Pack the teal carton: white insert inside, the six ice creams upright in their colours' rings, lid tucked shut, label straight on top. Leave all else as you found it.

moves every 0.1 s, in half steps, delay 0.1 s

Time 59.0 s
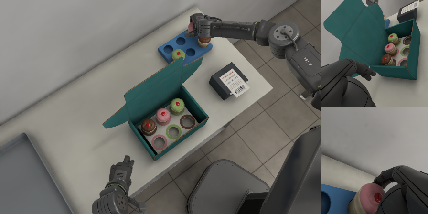C571 R539767438498599513486486598052t513506605i520571605m506570605r492534554l482533549e603695373 L474727268501600500490500400079t513507604i520415606m505415606r492466556l482468550e500669179

R502470499t500506500l500500498e501480504
R503442498t500506500m500496500r500500498
R504414492r500500498l500500498
R506398484500498500500
R512388468500490500500
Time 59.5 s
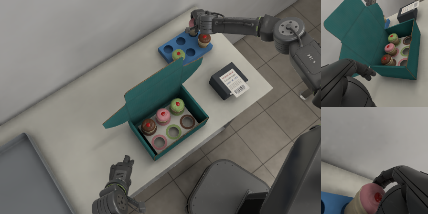C571 R539759438498599514486486598050t513506605i520570605m506570605r492533551l482533546e606691375 L474727268501600500490500400079t513507604i520415606m505415606r492466556l482468550e500668179

R517384450500482500500
R527386426500472500500t501506500r500501499l500501499e596440517
R537390408500468500500
R546400392498464501500
R552412383497464499500
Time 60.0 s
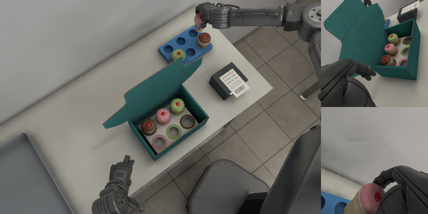C571 R543737426496599514472485595050t513507605i520570605m506569605r492534550l482534545e622680379 L474727268501600500490500400079t513507604i520415606m505415606r492466556l482468550e500668179

R556422376497462499500
R556432368497462499500
R553446363499462498500
R547458358499464498500
R534472357499464498500
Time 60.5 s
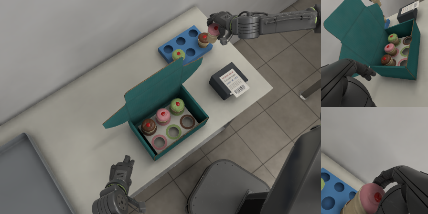C571 R553723401493599512449486585050t513507605i520570605m506569605r492534550l482534545e644675377 L474727268501600500490500400079t513507604i520415606m505415606r492466556l482468550e500668179

R515484355497464499500
R491496357497464499500
R469506357497464499500e457494512 Le499498503
R448516362497464499500e427492520
R433520364498464501500e401494521
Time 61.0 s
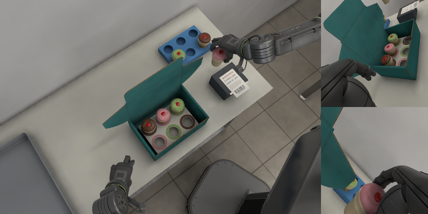C571 R553721373490599510430486570050t513507605i520570605m506569605r492534550l482534545e648675376 L474727268501600500490500400079t513507604i520415606m505415606r492466556l482468550e499668179

R422524369498462501500e381498517
R417526373500462500500t499506499r500501500e368502512
R412526376500462500500e362504503
R410528380500464500500e359510494
R406530382498464501500e359514484
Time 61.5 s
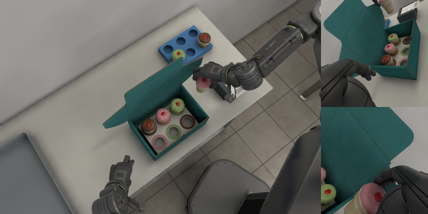C571 R537726348488599507415486550050t513507604i520570605m506570605r492535550l482534545e625675379 L474727268500600500490500400079t513507604i520415606m505415606r492466556l482468550e499668179

R403530384498464501500e363516472
R402534387498462501500e370520464
R404538389498462501500e377522457
R405542391498464501500e381526448
R407548394499464503500e388532441
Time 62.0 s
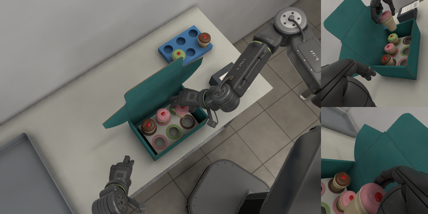C571 R517733326487599504405487528050t512507604i520570605m506570605r492535550l482534545e598678374 L474727268501600500490500400079t513507604i520415606m505415606r492466556l482468550e500668179

R414556404499470503500
R424562416499476503500
R443574437
R460584455
R480586475t501506500e472554466
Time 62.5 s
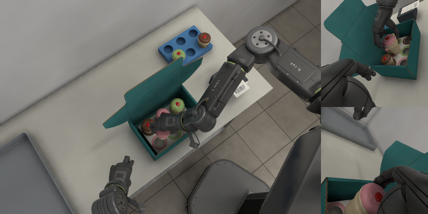C571 R501745308487599501401487511050t512507604i520570605m506570605r492535550l482534545e579685363 L474727268501600500490500400079t513507604i520415606m505415606r492466556l482468550e500668179

R492580488
R501556497
hold
hold
hold
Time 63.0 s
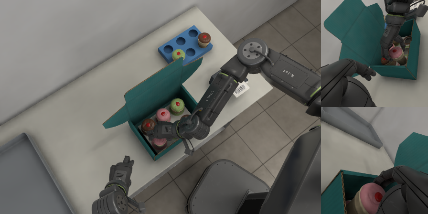C571 R499757306486599501402486511050t513507604i520570605m506570605r492535550l482534545e576694358 L474727268501600500490500400079t513507604i520415606m505415606r492466556l482468550e500668179

hold
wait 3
R503498505
hold
hold
hold
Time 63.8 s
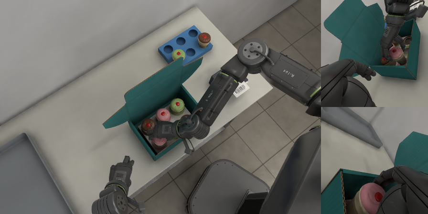C571 R499758306486599501402486511050t513507604i520570605m506570605r492535550l482534545e576694358 L474727268501600500490500400079t513507604i520415606m505415606r492466556l482468550e500668179

hold
R504516499
R504534499
R504546499
R503546501
R503542501
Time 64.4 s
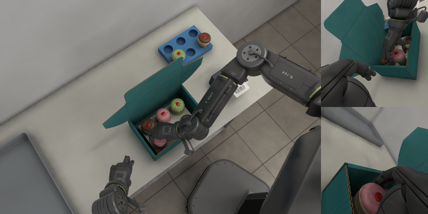C571 R499763306486599501402486511050t513507604i520570605m506570605r492535550l482534545e576697358 L474727268501600500490500400079t513507604i520415606m505415606r492466556l482468550e500668179

R503536501500498500500t500504500m500497499
Rt500501500i500499500m500499500
R503512501t500499500i500501500m500501500
Rt500499500i500502500m500502500
Rt500498500i500503500m500502500
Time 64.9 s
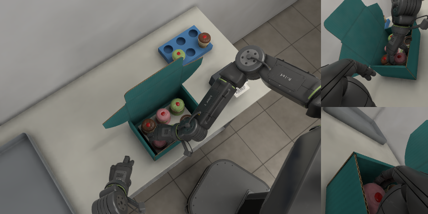C571 R499769306486599501401486510052t513505604i520570605m506570605r492535550l482534545e577701356 L474727268501600500490500400079t513507604i520415606m505415606r492466556l482468550e500668179

Rt500498500i500503500m500503500
Rt500495500i500505500m500506500r500500501l500500501
Rt500496500i500505500r500500502
Rt500498500r500500503l500500501
Rr500500502l500500501
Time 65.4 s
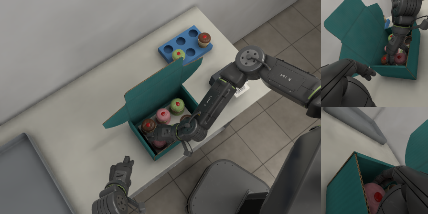C571 R499769306486599501401486510063t513501604i520577605m506577605r492535551l482534546e577701356 L474727268501600500490500400079t513507604i520415606m505415606r492466556l482468550e500668179

R504494499l500500501
R503472501r499500502l500500501e496478505
R504444502t500499500i500502500m499502500l500500501e496462512
R505420504t500498500l500500501e498448518
R510408508r500499501l500500501e504440524
R521398517t500498500i500502500m500502500l500500501
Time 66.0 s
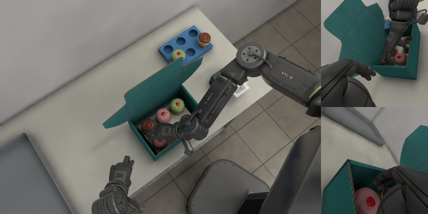C571 R499762307486599501401486510066t513500604i520579605m505579605r491535554l481534547e576697358 L474727268501600500490500400079t513507604i520415606m505415606r492466556l482468550e500668179

R533392531
R550392549r500499501l501500501
R564396563500498500500e573426559
R577404576
R583410584l500499501
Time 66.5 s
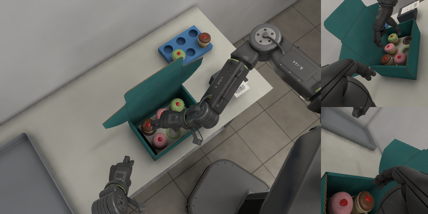C571 R506742313486599501401486510069t513498604i520581605m505580605r491534556l482534549e584684366 L474727268501600500490500400079t513507604i520415606m505415606r492466556l482468550e500668179

R586416589499498498500
R587422593e635448547
R586426596499498498500e639452534
R584430600500498500500e641460523
R579432606500498500500
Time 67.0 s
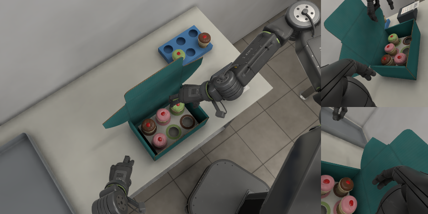C571 R522725331486599501401486508069t513498604i520581605m505580605r491533556l482533550e608672377 L474727268501600500490500400079t513507604i520415606m505415606r492466556l482468550e500668179

R572436611500498500500
R560442618
R545450624500498500500
R524466626
R507482625500498500500
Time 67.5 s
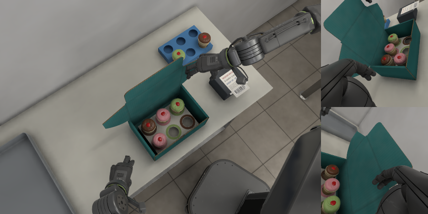C571 R535713353486599500401486507069t513498604i520581605m505580605r491533556l482533550e635669378 L474727268501600500490500400079t513507604i520415606m505415606r492466556l482468550e500668179

R487506624
R472528623502498499500
R461552618502498499500e458508506
R455570612503498501500e442514507
R453586602503498501500e432524507
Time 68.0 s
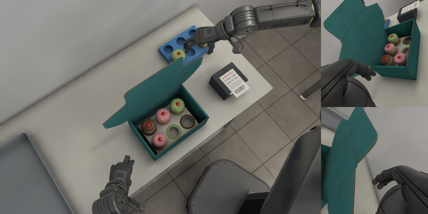C571 R533715378486599499401487505069t513498604i520581605m505580605r491533556l482533550e636670378 L474727268500600500490500400079t513507604i520415606m505415606r492466556l482468550e499668179

R456600592e428532505
R460612580503498501500
R465622569
R472628552
R481632539
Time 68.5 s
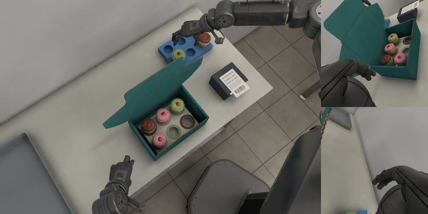C571 R524734396487599499401487504069t513498604i520581605m505580605r491533556l482533550e623677379 L474727268500600500490500400079t513507604i520415606m505415606r492466556l482468550e500668179

R488618522
R495598511
R498564501
hold
hold
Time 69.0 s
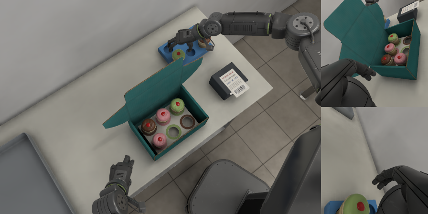C571 R521756402486599500401486503069t513498604i520581605m505580605r491533556l482533550e615689377 L474727268501600500490500400079t513507604i520415606m505415606r492466556l482468550e500668179

hold
hold
hold
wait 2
R501498494
hold
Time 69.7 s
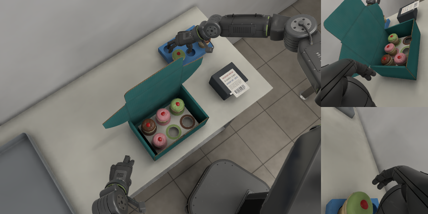C571 R521757402486599500401486504069t513498604i520581605m505580605r491533556l482533550e614690377 L474727268501600500490500400079t513507604i520415606m505415606r492466556l482468550e500668179

hold
hold
R502512496
R502524496
R502536496e484520494
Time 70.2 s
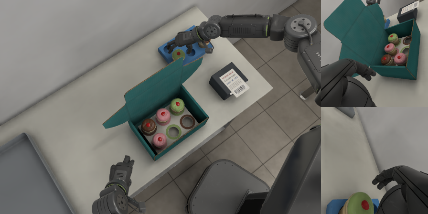C571 R521758401486599500401486504069t513498604i520581605m505580605r491533556l482533550e614690377 L474727268501600500490500400079t513507604i520415606m505415606r492466556l482468550e500668179

R502540499e483522492
R502540499
R502536499
R502526499
hold
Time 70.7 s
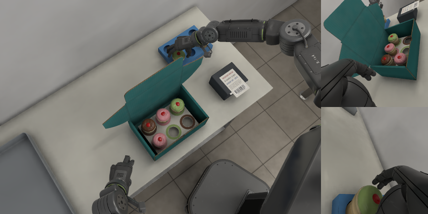C571 R520766401486599500401486503069t513498604i520581605m505580605r491533556l482533550e612694376 L474727268501600500490500400079t513507604i520415606m505415606r492466556l482468550e500668179

hold
Rt500505500i500497500m500497500
Rt500511500i500491500m500492500
Rt500507500i500488500m500488500
Rt500507500i500495500m500494500
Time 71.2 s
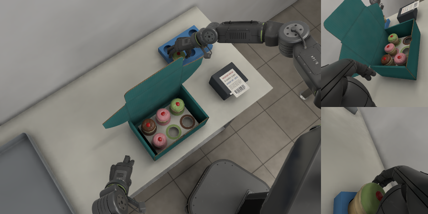C571 R520767401486599500401486504057t513505604i520575605m505575605r491533556l482533550e612696375 L474727268501600500490500400079t513507604i520415606m505415606r492466556l482468550e500668179

Rt500501500m500495500
Rt500506500i500499500m500500499r500500499
R502492496t500508500i499496500m500498499r500500498l501500498
R503470498r500500497
R503442498m500496500
R509418496i500496500r500500497l500500498
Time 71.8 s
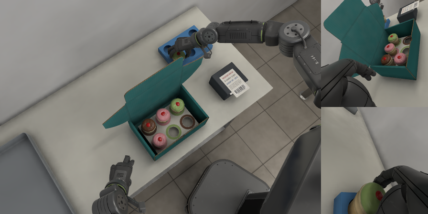C571 R520766401486599500401486504052t513507604i520572605m505572605r491533554l482533548e612695376 L474727268501600500490500400079t513507604i520415606m505415606r492466556l482468550e500668179

R520408491
R544410483l500500498e559440516
R570420472e581440513
R596430460
R615438449498502501500r500501499l500501499
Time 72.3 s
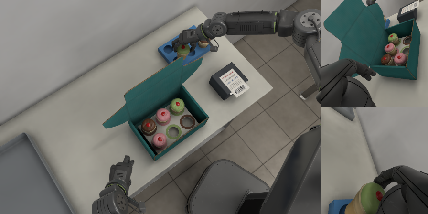C571 R526750399486599501401486504052t512507604i520571605m505571605r491533551l482533546e622684379 L474727268501600500490500400079t513507604i520415606m505415606r492466556l482468550e500668179

R623440436
R621440426
R608440413499502498500
R587438400r500501499
R558442389499502498500
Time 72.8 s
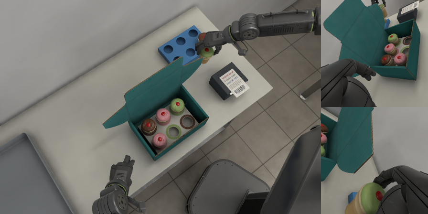C571 R548738388485599501401485505052t512507604i520571605m505571605r492534550l482534545e648678376 L474727268501600500490500400079t513507604i520415606m505415606r492466556l482468550e500668179

R529444379
R498452371
R472460365497502499500
R447470364e417488531 Le499500503
R430480367498502501500
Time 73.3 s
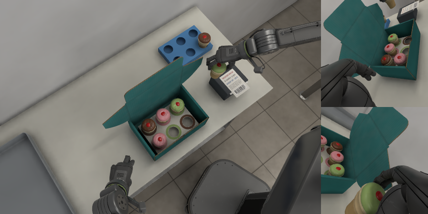C571 R553728364486599501401486506052t512507604i520571605m505571605r492535549l482534545e656677373 L474727268501600500490500400079t513507604i520415606m505415606r492466556l482468550e499668179

R417490373500502500500
R410500377
R406514382498502501500e325504512
R402524387499504503500e319510496
R401542393
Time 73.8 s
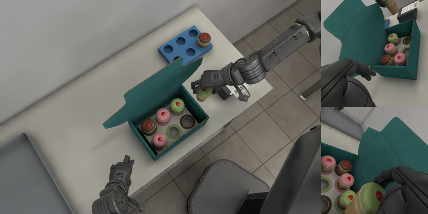C571 R537727339487599501401487508052t512507604i520571605m505571605r492535549l482534545e628675379 L474727268501600500490500400079t513507604i520415606m505415606r492466556l482468550e499668179

R404556401
R413574414
R427586431498502501500
R450598451e423566460
R471602471e453564469
